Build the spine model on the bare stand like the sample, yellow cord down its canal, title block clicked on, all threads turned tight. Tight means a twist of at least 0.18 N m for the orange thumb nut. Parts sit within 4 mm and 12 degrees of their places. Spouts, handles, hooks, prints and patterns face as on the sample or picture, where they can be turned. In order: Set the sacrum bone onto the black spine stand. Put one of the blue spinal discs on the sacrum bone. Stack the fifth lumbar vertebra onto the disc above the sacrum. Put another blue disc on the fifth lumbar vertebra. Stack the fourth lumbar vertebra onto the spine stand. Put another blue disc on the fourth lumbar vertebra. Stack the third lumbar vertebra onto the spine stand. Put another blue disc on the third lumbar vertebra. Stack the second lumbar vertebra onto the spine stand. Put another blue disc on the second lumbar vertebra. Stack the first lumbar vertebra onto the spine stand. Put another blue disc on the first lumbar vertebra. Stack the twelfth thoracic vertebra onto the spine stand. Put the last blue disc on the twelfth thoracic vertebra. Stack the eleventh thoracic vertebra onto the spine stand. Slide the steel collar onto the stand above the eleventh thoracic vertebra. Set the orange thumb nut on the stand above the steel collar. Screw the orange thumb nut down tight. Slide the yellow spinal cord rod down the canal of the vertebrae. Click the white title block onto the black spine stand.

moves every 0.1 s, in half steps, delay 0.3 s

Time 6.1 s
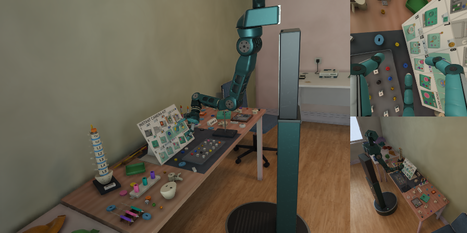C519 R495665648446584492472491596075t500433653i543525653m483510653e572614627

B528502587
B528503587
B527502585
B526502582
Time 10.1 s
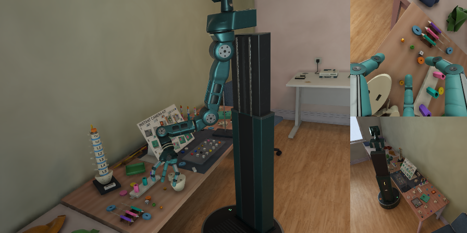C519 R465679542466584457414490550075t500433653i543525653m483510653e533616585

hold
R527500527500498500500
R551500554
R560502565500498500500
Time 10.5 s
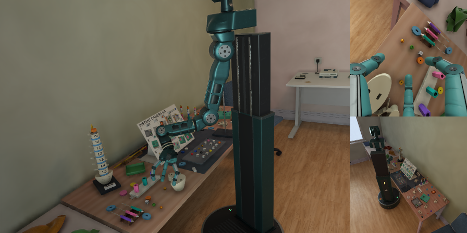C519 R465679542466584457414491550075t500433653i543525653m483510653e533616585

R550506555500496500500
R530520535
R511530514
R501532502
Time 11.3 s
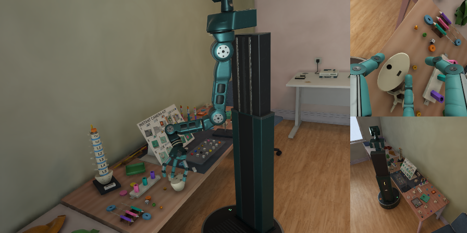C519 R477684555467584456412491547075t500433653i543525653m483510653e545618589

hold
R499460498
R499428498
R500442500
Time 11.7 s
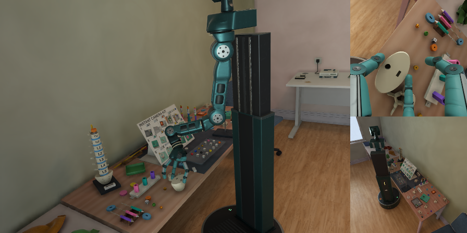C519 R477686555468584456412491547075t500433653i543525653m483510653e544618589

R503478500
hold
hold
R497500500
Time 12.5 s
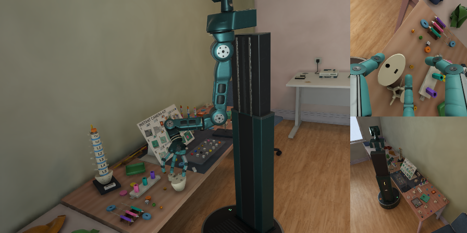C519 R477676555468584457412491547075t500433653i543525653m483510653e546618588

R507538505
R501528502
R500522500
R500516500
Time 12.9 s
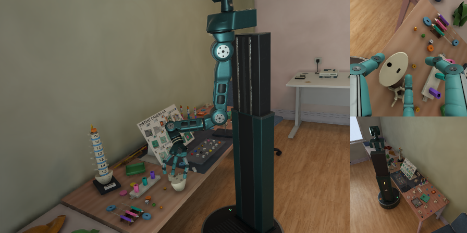C519 R479680556468584456412491547075t500433653i543525653m483510653e547618589

hold
hold
hold
R502500499
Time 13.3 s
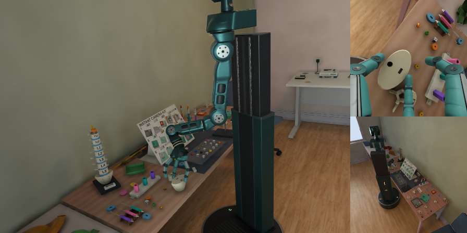C519 R479685556468584456412491547075t500433653i543525653m483510653e546618589

R505500496500498500500
hold
hold
hold
Rt500508500m505497500
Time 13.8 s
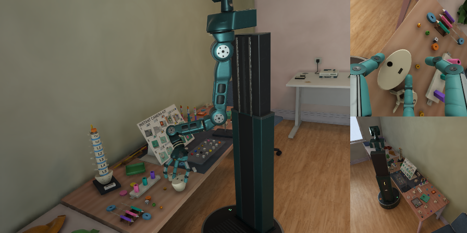C519 R479686556468584456412491547075t500433653i543525653m483510653e546618589

hold
Rm506496500
Rt500505500m508495498
Rt500508499m510494496
Rt500511499m511494495
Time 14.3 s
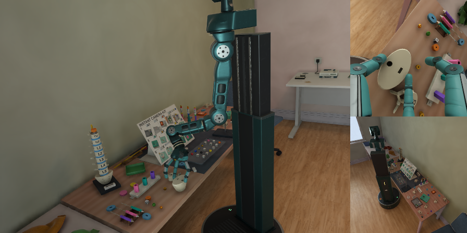C519 R479686556468584456412491547070t500437653i543525653m485509653e546618589

Rt500513499m510494493
Rt500514500m508495494
Rt500511501m505497495
hold
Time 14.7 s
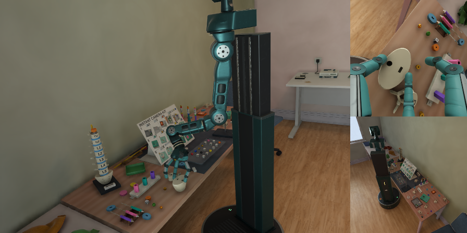C519 R479686556468584456412491547068t500438652i543525653m488507654e546618589

hold
Rt500483499m492505499
Rt500477497
Rt500472494m492505499
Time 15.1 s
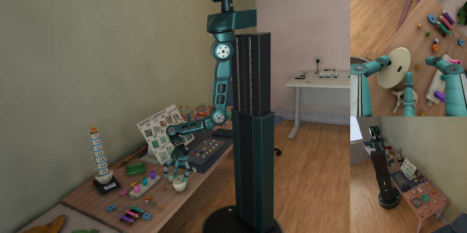C519 R480685556468584456412491547062t500444652i543525653m491505650e546618589

Rt500478494m494503501
Rt500502501m498501502
Rt500514504m500500503
Rt500517505
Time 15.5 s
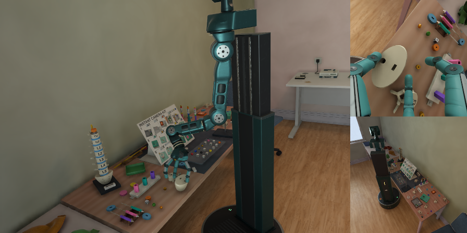C519 R479686556468584456412491547081t500422650i543525653m484509649e546618589

Rt500510503
Rt500505501
Rm501500501
hold
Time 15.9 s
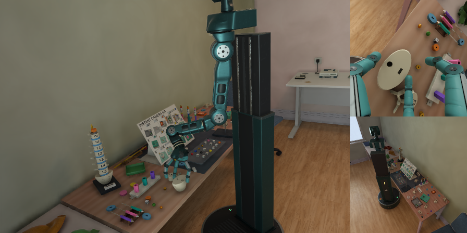C519 R479686556468584456412491547079t500428651i543525653m482510652e546618589

hold
R501510502
R501520504
R501522504
R500516503
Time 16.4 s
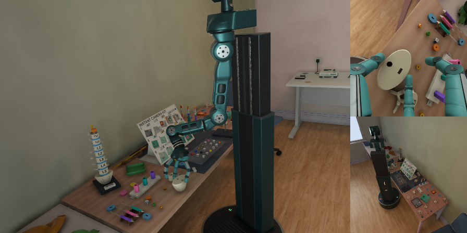C519 R479686556468584456412491547075t500433652i543525653m483510653e546618589

R500510500
hold
R500500500
hold
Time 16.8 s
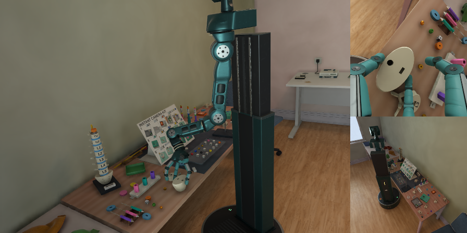C519 R480690557468584456412491547075t500433652i543525653m483510653e545618589

Rt500506500m505497500
hold
Rt500506500
Rt500507500m505497498
Rt500508500m507496497
Rt500508501m509495496
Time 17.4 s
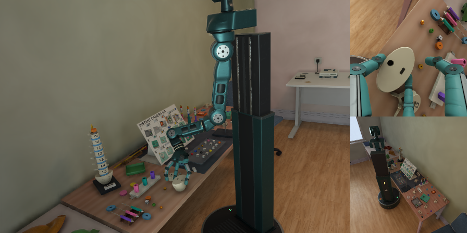C519 R480690557468584456412491547071t500436652i543525653m485509653e545618589

Rm511494495
Rt500507502m512493494
Rt500507502m513492493
hold
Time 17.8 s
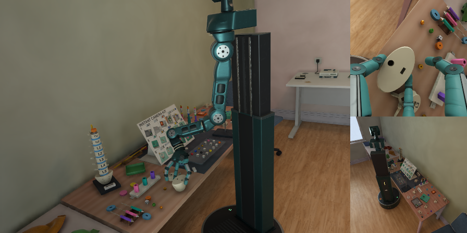C519 R480690557468584456412491547070t500437652i543525653m486508653e545618589

hold
hold
R497478500
R496452498498500501500
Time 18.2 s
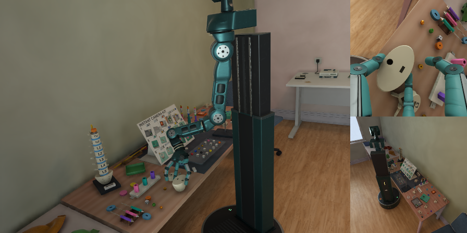C519 R480690557468584456412491547069t500435653i543525653m489506652e545618589

R493422495
R497404493500502503500
R498396481498512501500
R499400467497520500500
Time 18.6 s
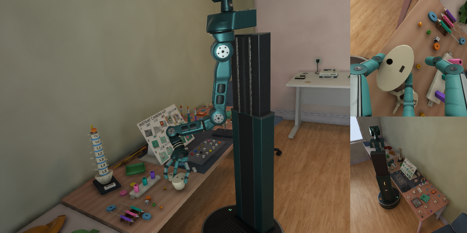C519 R479685557468584456412491547068t500434653i543525653m490506652e546618589

R501408453497526500500
R503420446497530500500
R505424442497532500500
R505424442497532500500
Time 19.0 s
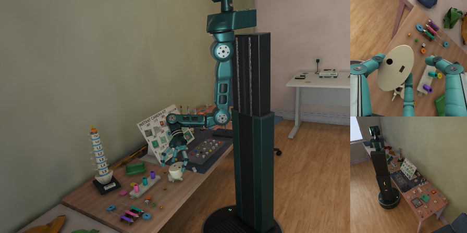C519 R478665553464583458416490553068t500434653i543525653m490506652e550618588

R504424441497530500500
R504426441496530498500
R504426441496532498500
R504424441496532498500
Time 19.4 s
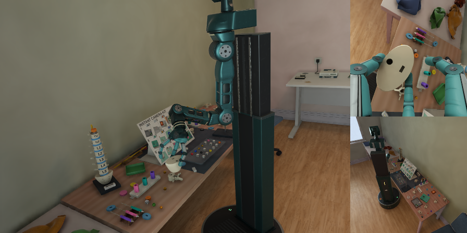C519 R479649542455583467430491570068t500434653i543525653m490506652e554619588

R504420438497532500500
R503418436499534498500
R502416432499536498500
R502412429496538498500
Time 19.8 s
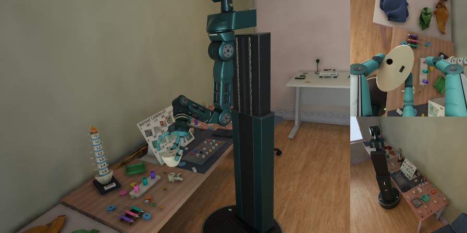C519 R479634529450583476447492585068t500434653i543525653m490506652e549618585

R505410427496538498500
R506408428496538498500
R507416435496534498500
R506430447494528499500
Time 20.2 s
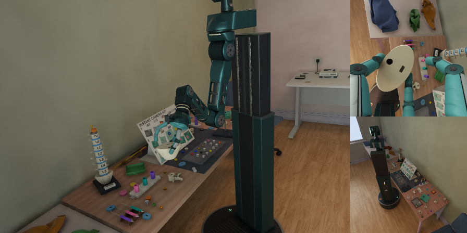C519 R479619518446583487467493594068t500434653i543525653m490506652e538615571

R505456468497518500500
hold
hold
hold
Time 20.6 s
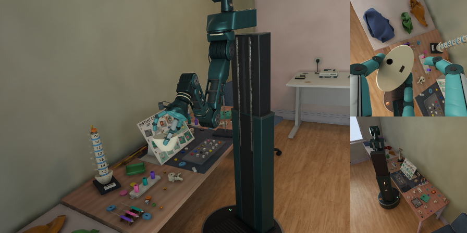C519 R481600502445584500494496600068t500434653i543525653m490506652e531606550

hold
hold
B499500497
B498500493
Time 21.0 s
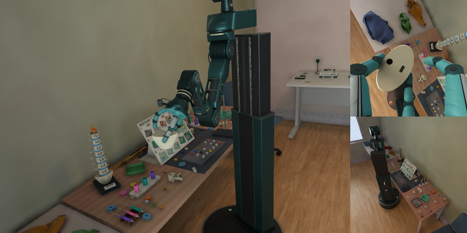C519 R481597501445584502498496600068t500434653i543525653m490506652e531604548

B496500486
B495500481
B493500475
B492500470
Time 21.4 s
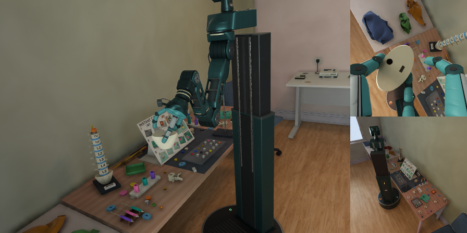C519 R480598502445584502498496600068t500434653i543525653m490506652e531604548

B490500465
R500498503 B489500459
B488501454
B486501449
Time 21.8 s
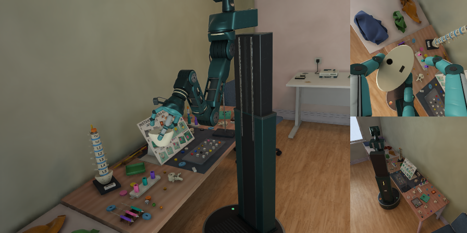C519 R476598510446584506505496600068t500434653i543525653m490506652e530604553

B485501446
B483501442
B483501438
B481501433
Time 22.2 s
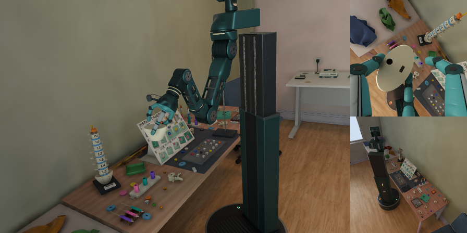C519 R470598526447584513518496598068t500434653i543525653m490506652e528604561

B481501429
B480502426
B479502423
R499498502 B477502421
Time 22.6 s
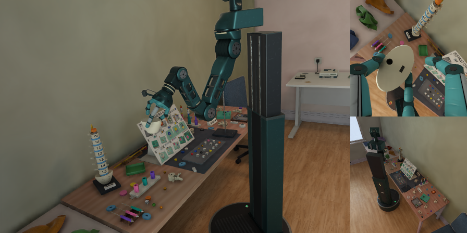C519 R465598548450584522535496594068t500434653i543525653m490506652e529604573

B477502418
B477502416
B476502415
B475502413
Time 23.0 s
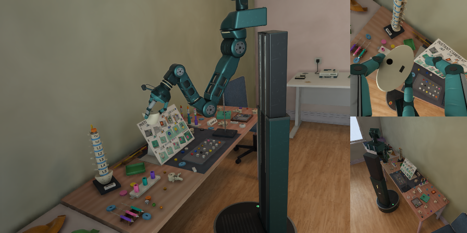C519 R464598577456584532555496584068t500434653i543525653m490506652e532604587

B475502411
B476502410
B476502410
B475503410
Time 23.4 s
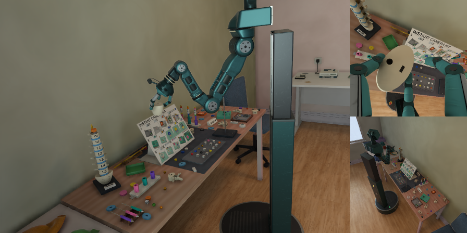C519 R471598609465584542574496568068t500434653i543525653m490506652e539604602

B475503410
B475503412
B476503413
R501498497 B476502415
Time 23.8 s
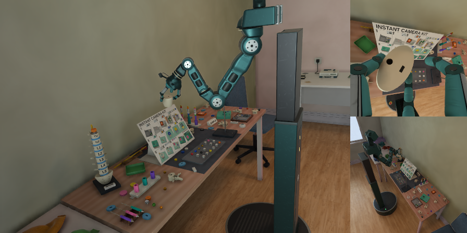C519 R487598640478584550589496546068t500434653i543525653m490506652e550604615

B477502416
B477502417
B477502418
B478502421
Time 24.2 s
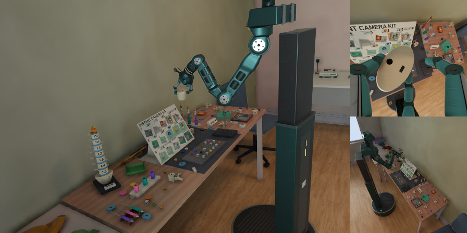C519 R509597665491584554597496522068t500434653i543525653m490506652e564604625

B479502424
B480502428
B481502432
B482502434
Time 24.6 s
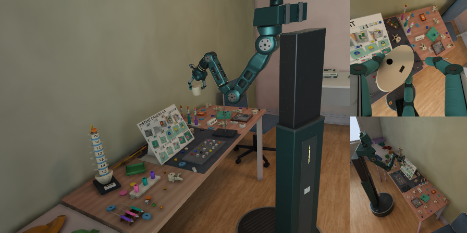C519 R535597682504584554600496498068t500434653i543525653m490506652e579604630

R498498499 B484502438
B485502443
B486502448
B486502452
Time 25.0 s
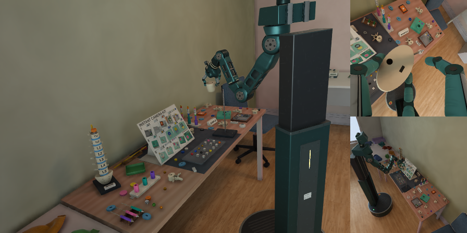C519 R560597691515584553597496478068t500434653i543525653m490506652e593604631

B488502457
B490502462
R498498499 B491502467
R497500501 B492502471
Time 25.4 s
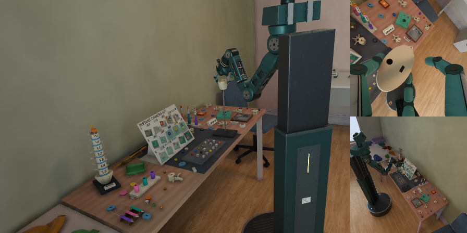C519 R580597695523584549593496463068t500434653i543525653m490506652e603604631

B494501477
B496501483
R498498499 B497501487
B499501492
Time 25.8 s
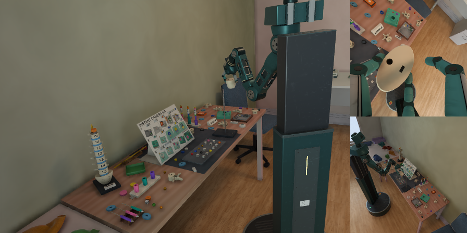C519 R593597695528584547589496454068t500434653i543525653m490506652e609604629

hold
hold
R500500500
hold
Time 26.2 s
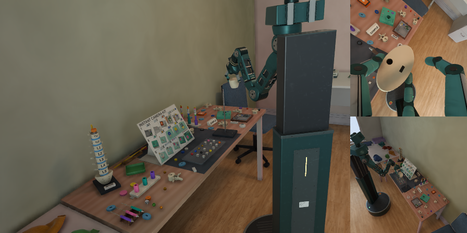C519 R597597695529584546587496451068t500434653i543525653m490506652e611604629

hold
hold
hold
hold
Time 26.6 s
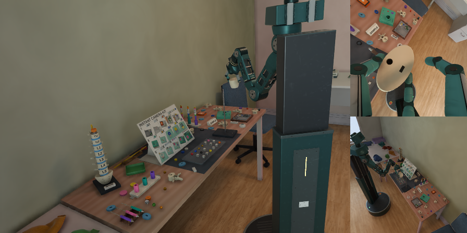C519 R597598696530584546587496451068t500434653i543525653m490506652e612604629

R474498501500494500500 B500500500
R448498502500486500500
R435496502500484500500
R442498502501486503500
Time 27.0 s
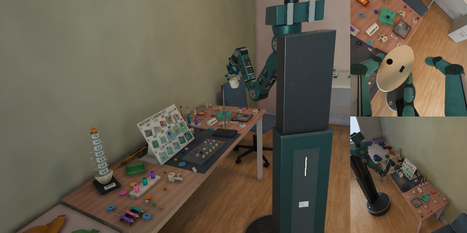C519 R597597696530584546587496451068t500434653i543525653m490506652e612604629

R463498502501490503500
R487498500
hold
hold
